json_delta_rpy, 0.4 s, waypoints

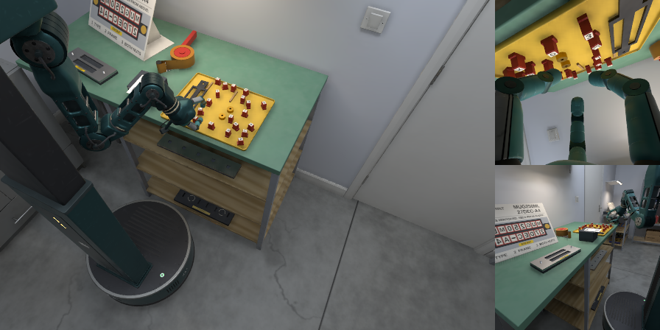R 349 -215 1012, 75 -5 -66, 56 57 60, 39, tips 0 -32 152, 22 13 152, -23 13 152. Base. Camera -308 -682 1836, 53 20 -82, 43 -90 5

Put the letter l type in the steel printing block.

{"arm": {"position": {"x": 19.4, "y": -3.0, "z": 17.1}, "rotation": {"roll": 24.3, "pitch": -9.8, "yaw": -35.7}, "grip": 0.19, "thumb": {"thumb_x": 0.0, "thumb_y": 7.7, "thumb_z": -1.5}, "index": {"index_x": -3.6, "index_y": -1.9, "index_z": -1.0}, "middle": {"middle_x": 4.3, "middle_y": -2.3, "middle_z": -0.9}}, "base": {"forward": -0.1, "left": 0.0, "turn_left": 0.0}}
